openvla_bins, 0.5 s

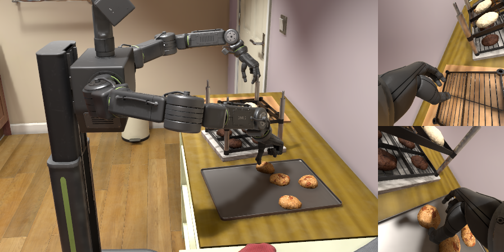R 259 109 1377, 1 92 40, 77 -26 58, 43, tips 13 1 100, 13 77 100, 6 37 62, -9 34 55, -18 33 50. L 264 -199 1822, 2 92 40, -84 -21 51, 24, tips 13 -21 105, 20 -58 106, 5 -56 105, -8 -34 55, -18 -34 47. Camera 1551, -1 -92 -39

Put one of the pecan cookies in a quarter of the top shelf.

128 128 128 128 128 128 136 128 128 128 128 128 128 128 128 128 128 128 128 128 128 128 129 172 150 126 128 129 107 128 128 128 127 128 127 128 128 128 128 128 128 129 129 130
